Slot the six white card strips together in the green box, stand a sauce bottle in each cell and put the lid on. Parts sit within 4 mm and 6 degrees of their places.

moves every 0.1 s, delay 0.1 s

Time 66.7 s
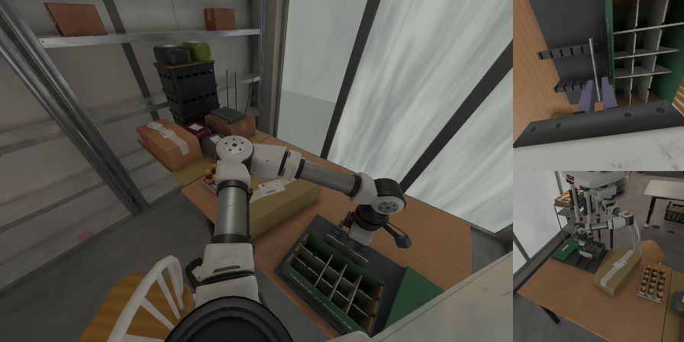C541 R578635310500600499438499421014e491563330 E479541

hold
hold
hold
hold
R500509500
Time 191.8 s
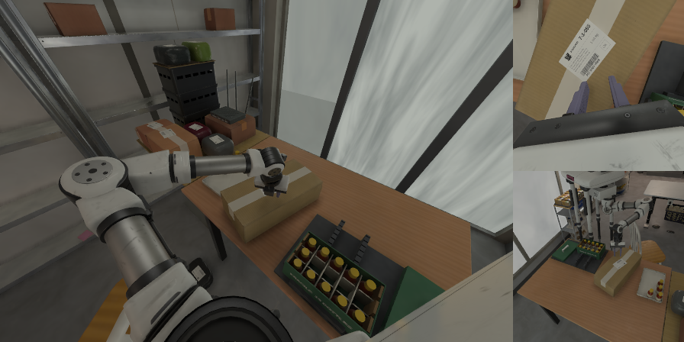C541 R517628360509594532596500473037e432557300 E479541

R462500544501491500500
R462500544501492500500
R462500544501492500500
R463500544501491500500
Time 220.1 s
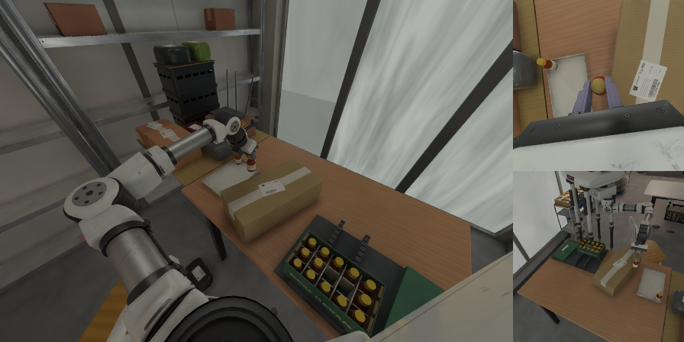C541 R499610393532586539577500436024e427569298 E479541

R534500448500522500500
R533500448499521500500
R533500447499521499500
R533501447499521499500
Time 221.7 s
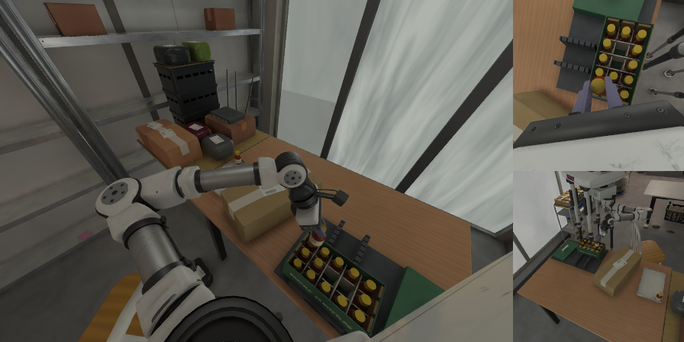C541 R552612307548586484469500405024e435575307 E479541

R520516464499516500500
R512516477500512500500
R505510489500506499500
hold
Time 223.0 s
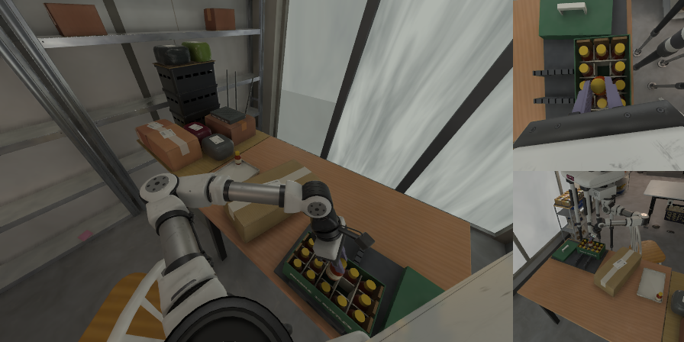C541 R561625291543586472446499416024e447582316 E479541

R500530500
R500531500
R500531500
R500528500
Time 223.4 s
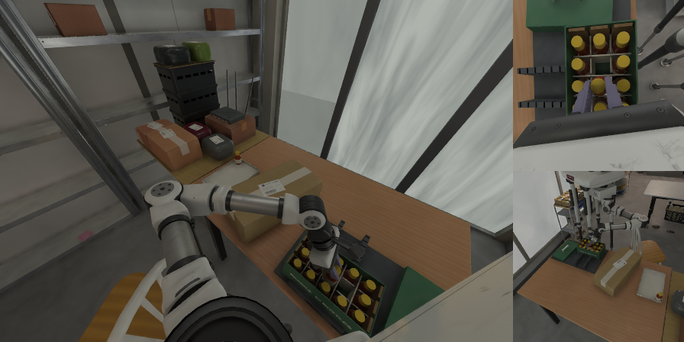C541 R562638291543586472446499416024e446587315 E479541

R500519500
R499510501
hold
hold
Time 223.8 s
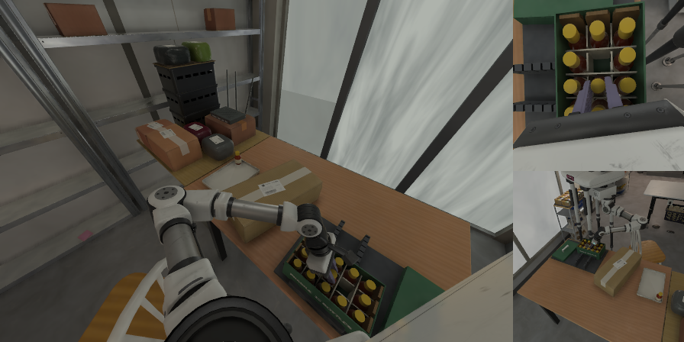C541 R561645291543586472446500416024e446591315 E479541

R500501500
hold
R500501500500500500510
hold
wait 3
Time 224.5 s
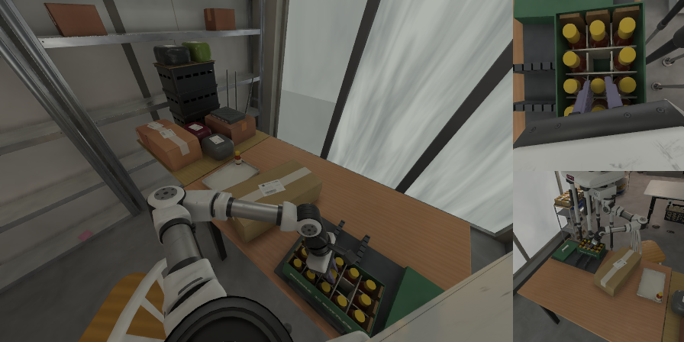C541 R561645291543586472446499416027e446591315 E479541

hold
R499497500
R493485504
R486473511500499500500
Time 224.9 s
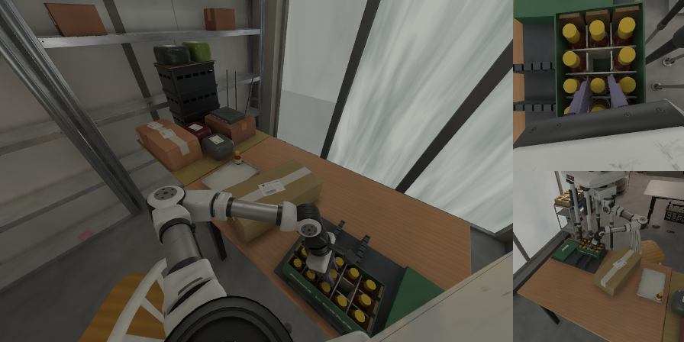C541 R561645291543586472446499416034e446591315 E479541

R483468522501493500503
R483470532501485499500
R481478541501481498500
R478486546501480497500
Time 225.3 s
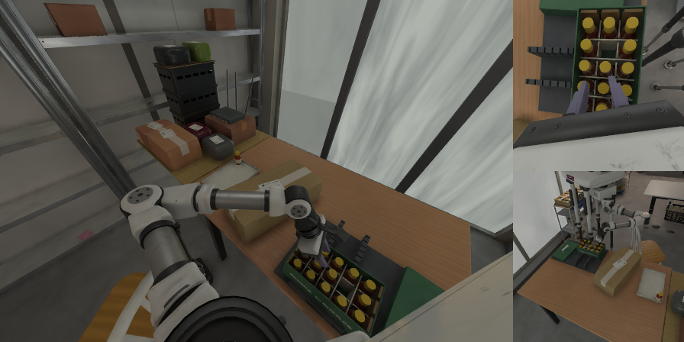C541 R554632301547586479459501409037e438585309 E479541

R476491549502480498500
R476493549502480498500
R476495550502480498500e483504479
R476497550502480497500e486505481
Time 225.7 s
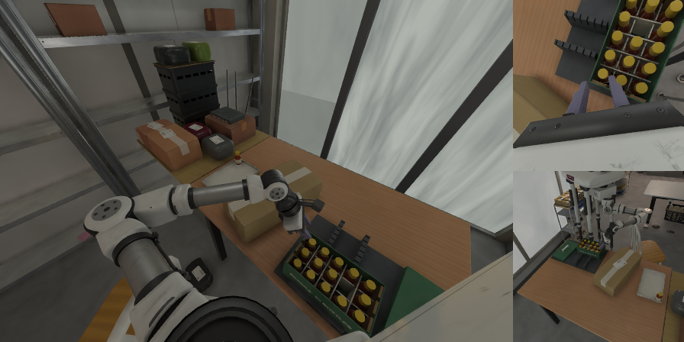C541 R544628321554584496486504401037e427583298 E479541

R475498549501480498500
R475498549501480498500
R475498550502480498500
R475499550502479498500
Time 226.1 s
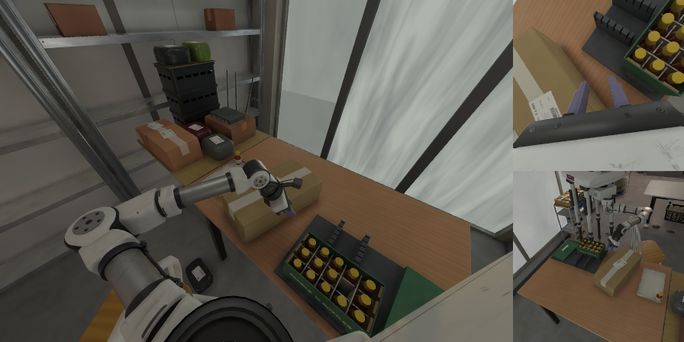C541 R534627342556582513515505401037e422584292 E479541

R474499549502479498500
R474499549502480498500
R474500550502480498500
R474500550502480498500
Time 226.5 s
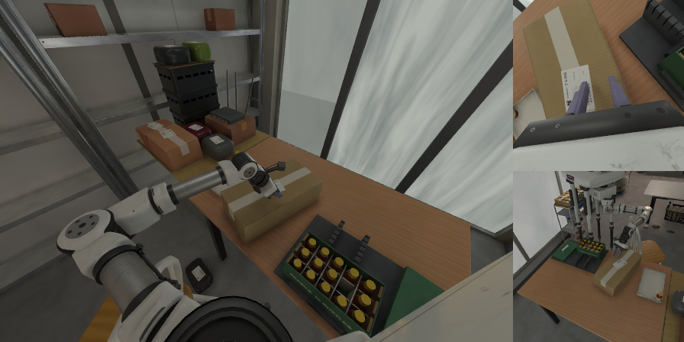C541 R523627362551580530543507410037e421584290 E479541

R473500549502480498500
R473499549502480498500
R473499549502480498500
R473499549502480498500
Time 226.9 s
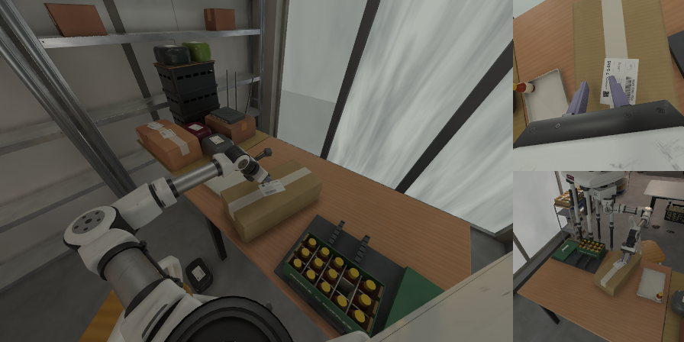C541 R512627383543578546567507426037e422584292 E479541

R473500549502480498500
R472500549502480498500
R472501548502480498500
R472502548502479498500
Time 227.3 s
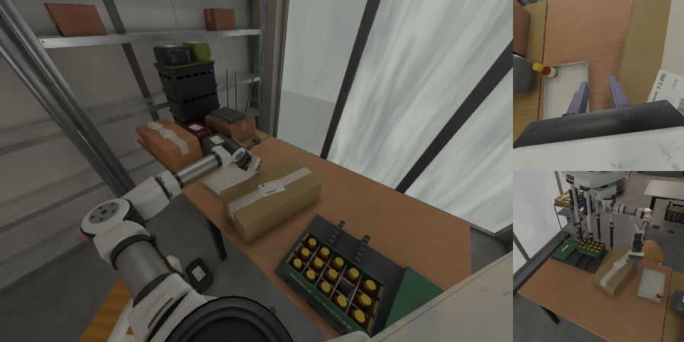C541 R500627403530576558585506448037e426584297 E479541

R473503548502479498500
R473503548502480498500
R472505547502480498500
R472507547502480498500
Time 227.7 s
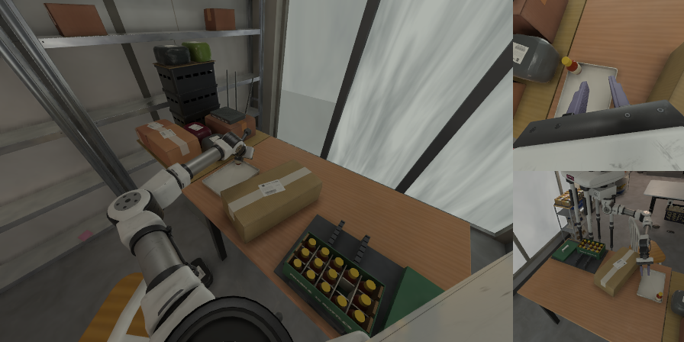C541 R489628423515574566597504474037e433585305 E479541

R473511546502480498500
R475515543502480498500
R482518531502484498500
R489519519502488499500
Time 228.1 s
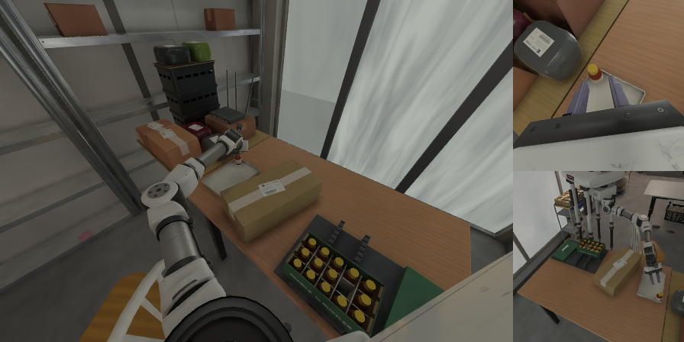C541 R477633441498572569600501502037e445587315 E479541

R495513508501493500500
hold
R500500500
hold
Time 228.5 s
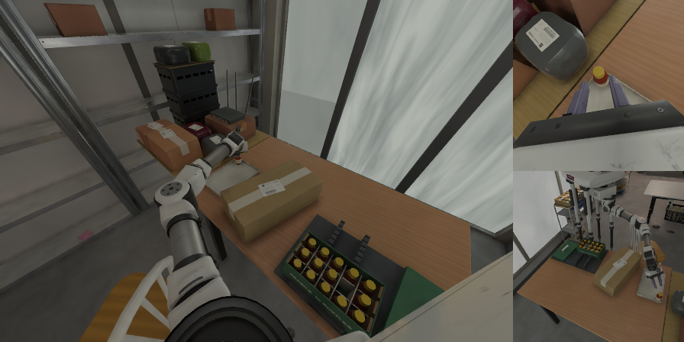C541 R475638444492571570599500511037e451590318 E479541

hold
hold
R500507507
R499514513
R499517516
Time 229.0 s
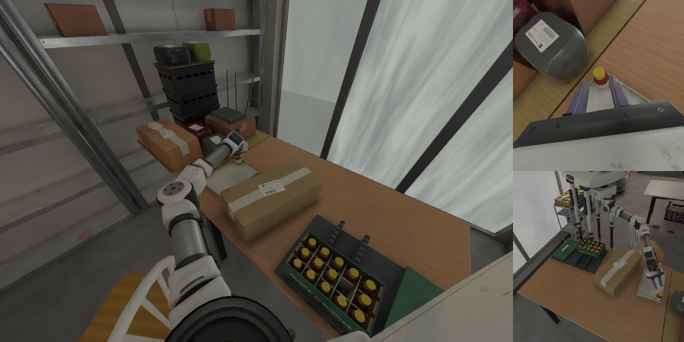C541 R475639446492571570599500511037e452590319 E479541

R499516515
R499516516
R498516516500500500484
R499512511
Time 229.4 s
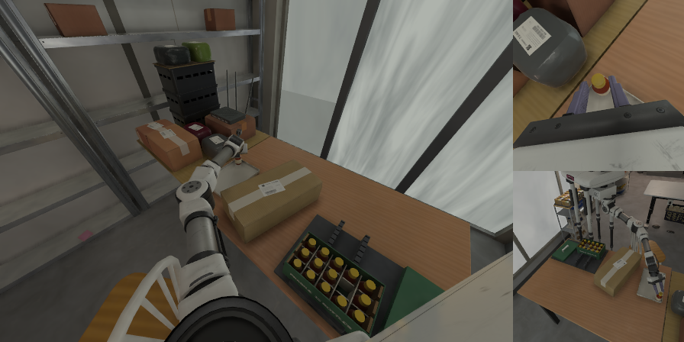C541 R475646452493571570599500510037e461593323 E479541

R500505505
hold
hold
hold
R499477500500500500496
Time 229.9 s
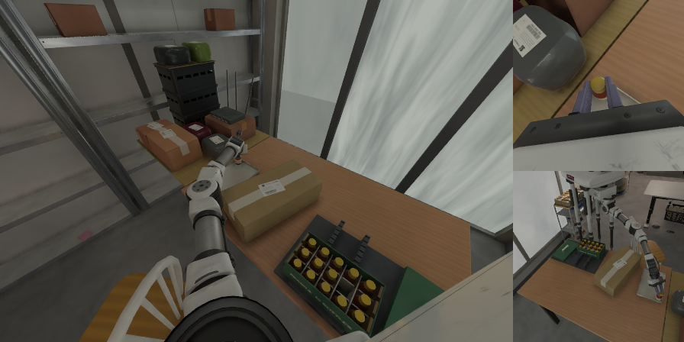C541 R475649454493571570599500510024e467595325 E479541

R500456500500501500500
R503443496500508500500
R510446492500516500500
R515450484500519500500
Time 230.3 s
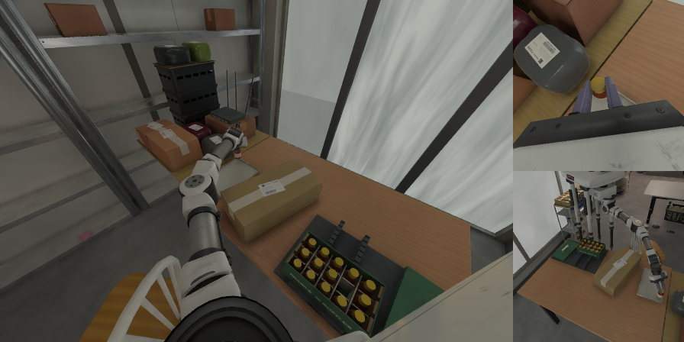C541 R475634454495571570600500506024e463588324 E479541

R522455477500520500500
R527462469500521500500
R531470463500521500500
R534478459500520499500
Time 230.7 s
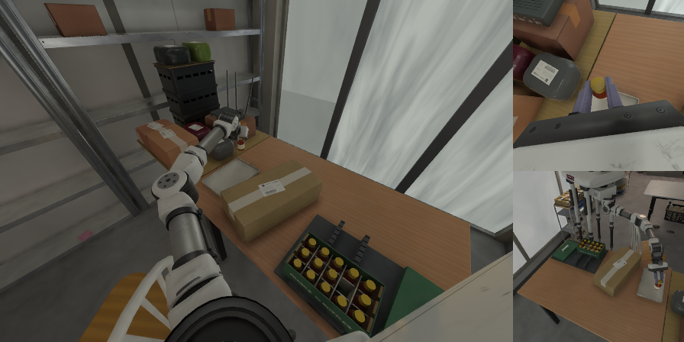C541 R483616445515571569598501479024e451582318 E479541

R536483457500520499500
R537488456499521500500
R537491455499521500500
R537494455499521500500
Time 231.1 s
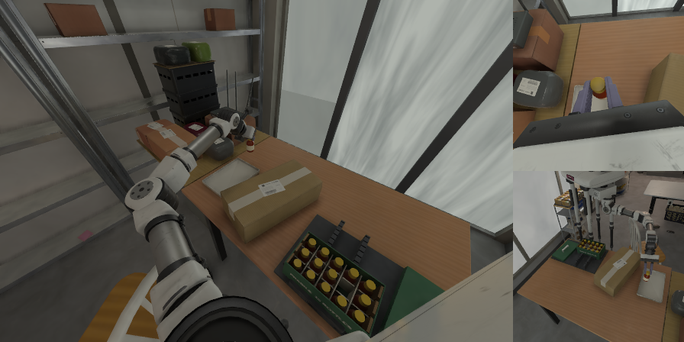C541 R498608428533571562588501452024e440581311 E479541

R537496454500521499500
R537498454500521499500
R536500453499520500500
R536501452499520500500
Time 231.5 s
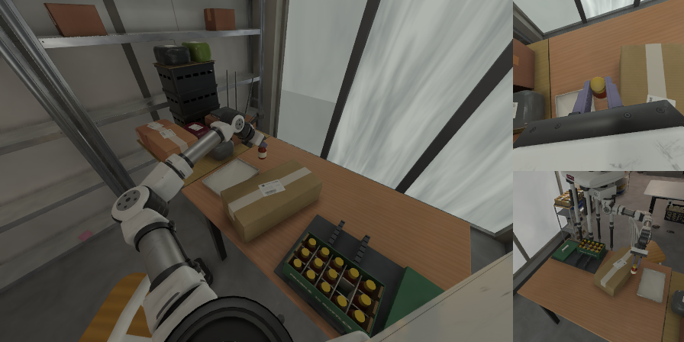C541 R512605409550571550570500429024e435584307 E479541

R535501452499520500500
R534501451499521499500
R533500451500521499500
R531500450500521500500e501514499
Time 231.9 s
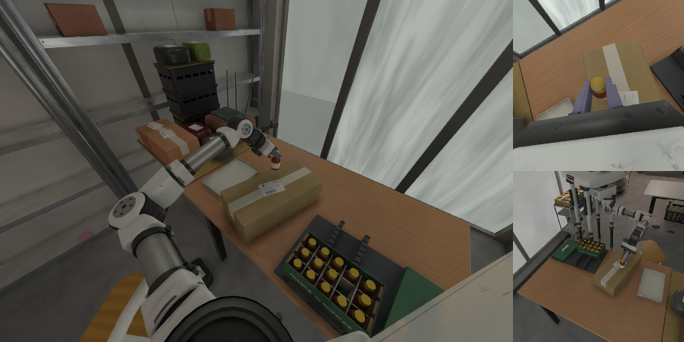C541 R527606390562571533547500412024e433587305 E479541

R530501449499520500500e503513501
R529501448499520500500e504511502
R527500448499520500500e503507502
R526500447500521500500
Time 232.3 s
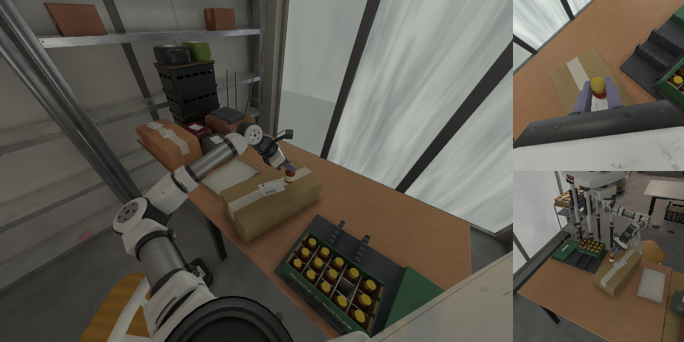C541 R539605369568572514520500402024e434592304 E479541

R525500447500521500500
R523500446499520500500
R521500446499520500500
R520500445499520500500
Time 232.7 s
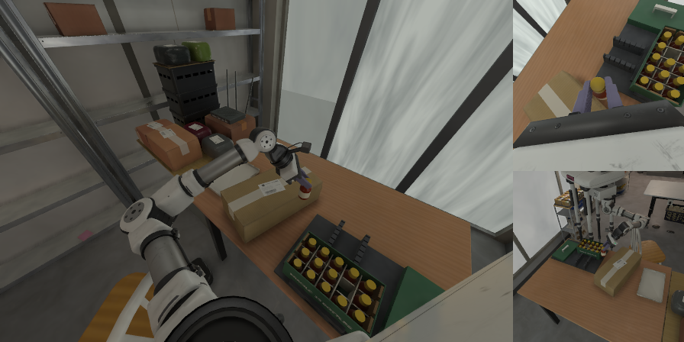C541 R549605347569572494491500400024e436593306 E479541

R520500445500520499500
R518501446500520500500
R517501446499521500500
R517502446499520500500
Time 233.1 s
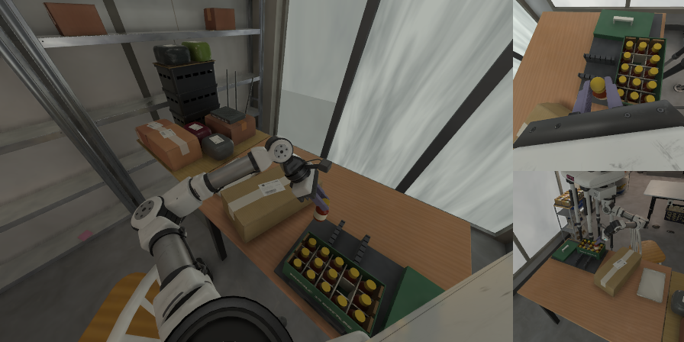C541 R557605324565571474463500407024e440595309 E479541

R517504446500520500500
R516507446500520500500
R516511447499520500500
R515518450499520500500
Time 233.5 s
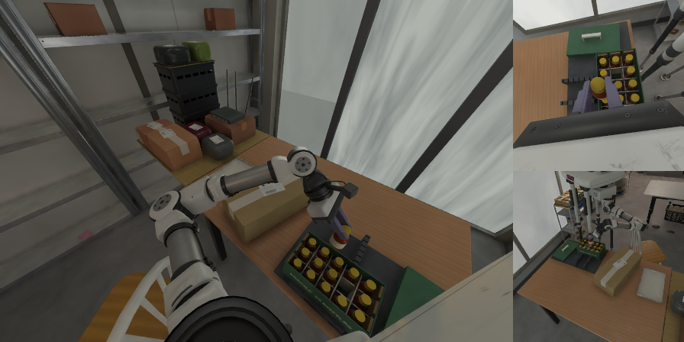C541 R564607302555572457438500421024e449597315 E479541

R513524456500519500500
R508525471500516499500
R503523485500511499500
R500514495500506500500
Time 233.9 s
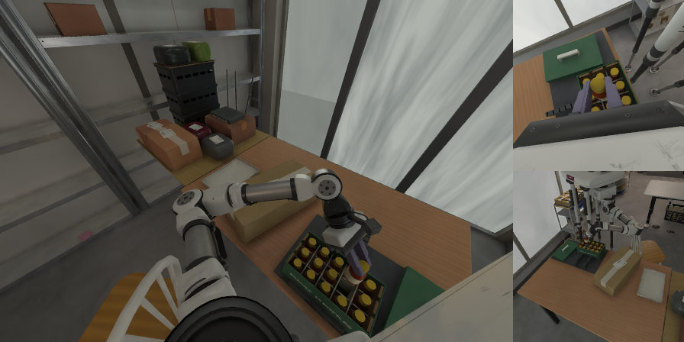C541 R570616284541571443420500441024e459602320 E479541

R500506498
hold
hold
hold
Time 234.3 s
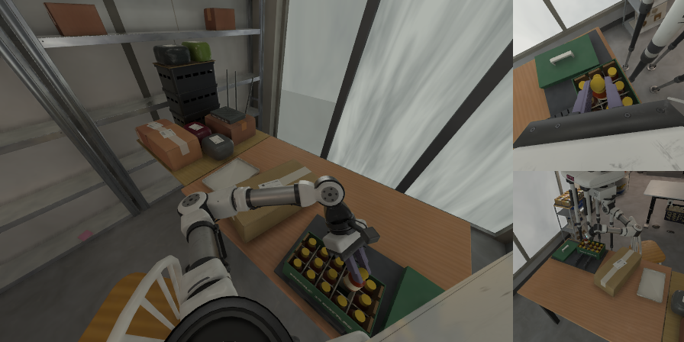C541 R570620282538571441417500445024e461604320 E479541

R500503500
R500508500499500499500
R500512500
R500514500
R500520500
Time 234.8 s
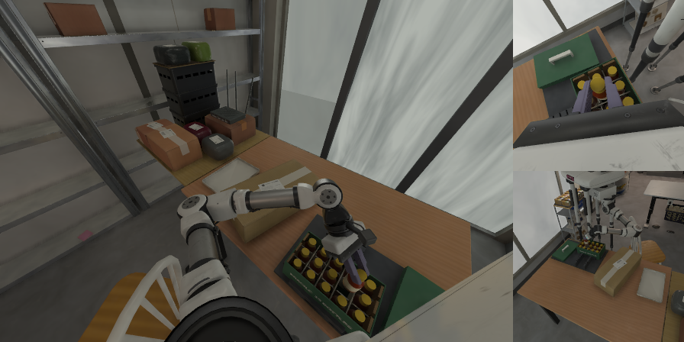C541 R570623282539570441416500445024e460606319 E479541

R500527500
R500531500
R500532500
R500531501
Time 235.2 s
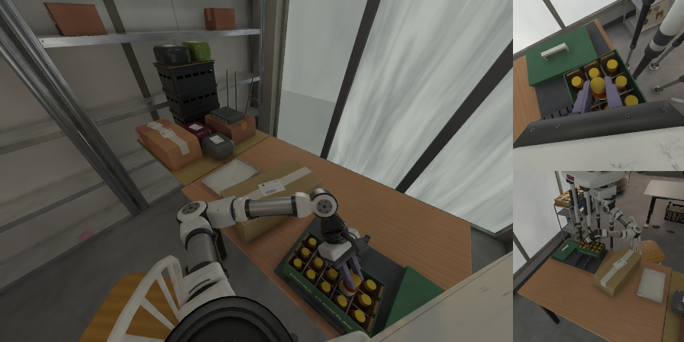C541 R570633282539570440417500445024e459611316 E479541

R500528500
R500519500
R499510500
hold
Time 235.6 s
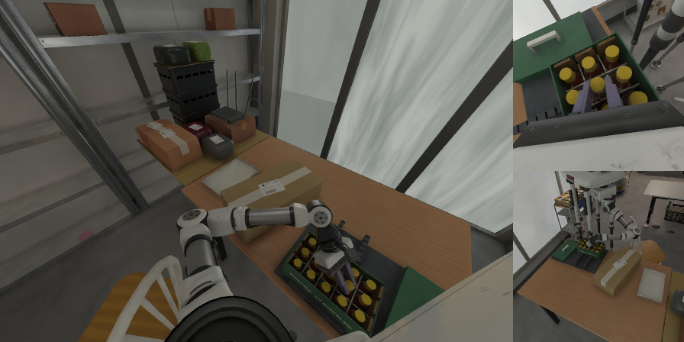C541 R570644282539570441416500445024e458616313 E479541

R500501500
hold
hold
R500501500500500500510
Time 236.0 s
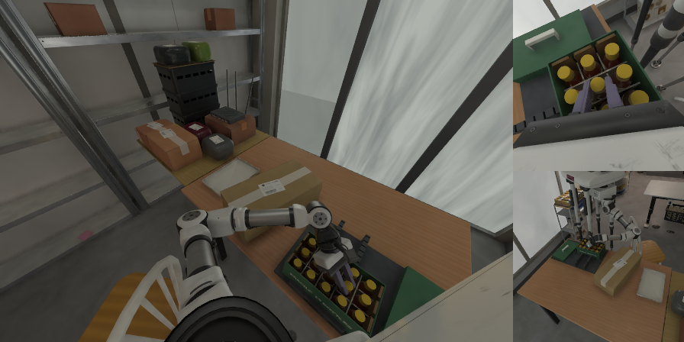C541 R570645282539571441417500445024e458616313 E479541

R500501500500500500508
hold
hold
hold
hold
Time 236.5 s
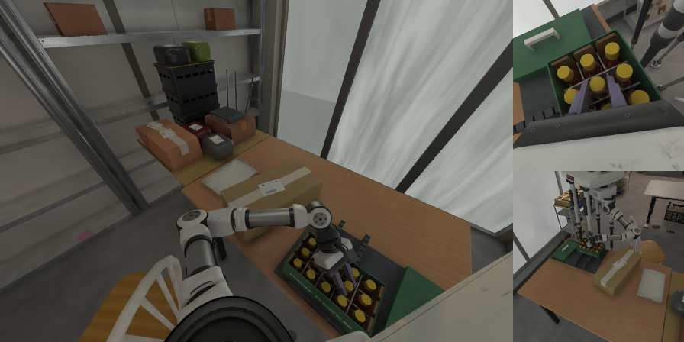C541 R570645282539571441417500445032e458616313 E479541

R498496503
R495491507
R492485513
R490481516e493493499
R494479513500496502500
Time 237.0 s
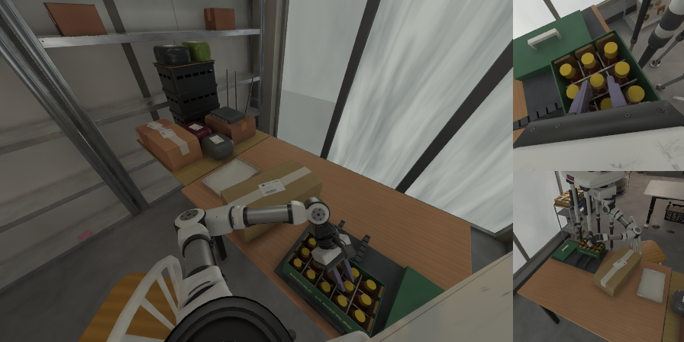C541 R568642285539571441417500445032e456614313 E479541

R505481504501489506500
R515485496501484509500
R522490492501483509500
R524495492501483509500
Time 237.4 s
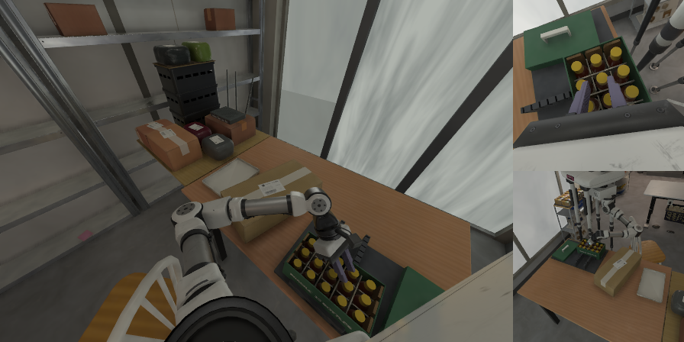C541 R569635287541574447425494434032e457608316 E479541

R524498492501482509500
R524499491501482509500
R524500490501482509500
R524501491501482510500
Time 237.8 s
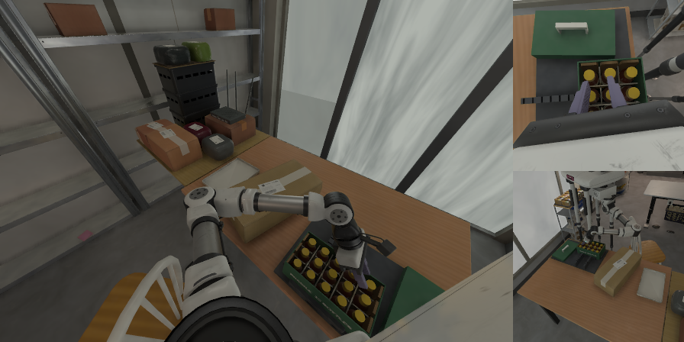C541 R579633284542580458445487418032e466599323 E479541

R524501491501482510500
R524501492501482509500
R524501491501482509500
R523501491501482509500
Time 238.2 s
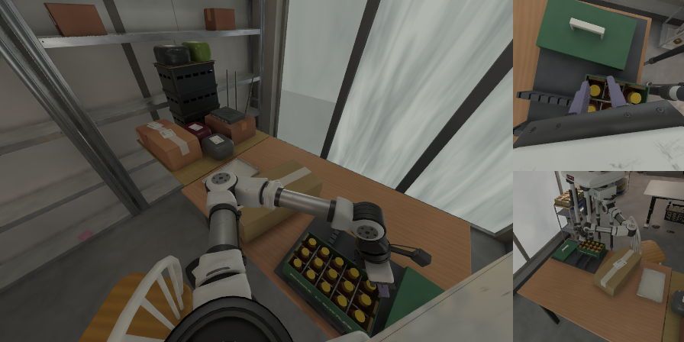C541 R589634280540587470469482407032e482590329 E479541

R523501491501482510500
R523501491501482510500
R523501491502482509500
R523501491502482509500
